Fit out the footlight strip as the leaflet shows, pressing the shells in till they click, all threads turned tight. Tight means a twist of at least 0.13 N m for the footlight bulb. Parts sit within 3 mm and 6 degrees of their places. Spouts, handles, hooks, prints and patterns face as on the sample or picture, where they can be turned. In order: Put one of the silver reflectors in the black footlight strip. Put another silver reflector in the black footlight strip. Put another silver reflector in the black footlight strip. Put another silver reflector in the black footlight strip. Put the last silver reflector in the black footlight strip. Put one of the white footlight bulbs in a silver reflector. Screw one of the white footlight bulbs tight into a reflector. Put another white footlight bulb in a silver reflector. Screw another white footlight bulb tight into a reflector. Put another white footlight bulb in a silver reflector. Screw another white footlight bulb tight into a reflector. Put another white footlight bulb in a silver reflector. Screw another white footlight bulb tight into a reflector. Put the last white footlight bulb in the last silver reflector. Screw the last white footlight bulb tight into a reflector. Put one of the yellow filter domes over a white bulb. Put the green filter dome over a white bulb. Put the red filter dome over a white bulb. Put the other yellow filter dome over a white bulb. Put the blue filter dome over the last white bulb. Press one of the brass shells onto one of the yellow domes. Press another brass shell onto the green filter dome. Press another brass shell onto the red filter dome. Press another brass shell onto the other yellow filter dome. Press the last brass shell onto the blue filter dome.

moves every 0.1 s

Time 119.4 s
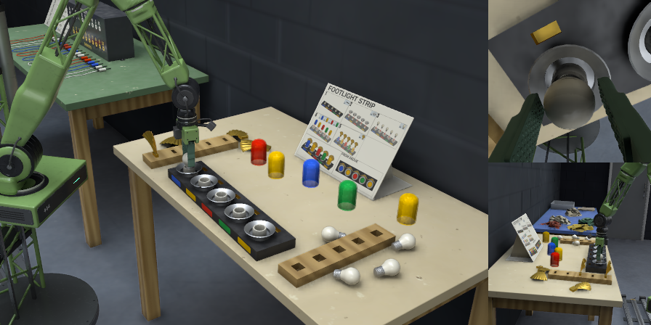C527 R454731694500600500541500409055e395568692

R500500500500460500500
R500500500500460500500
R500500500500460500500
R500500500500460500500
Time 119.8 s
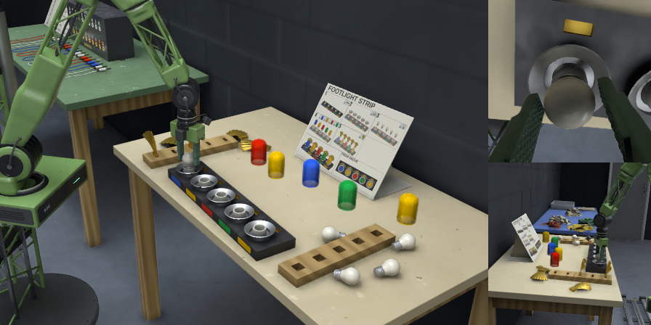C527 R454731694500600500586500449055e395568692

R500500500500460500500
R500500500500461500500
R500500500500461500500
R500500500500460500500
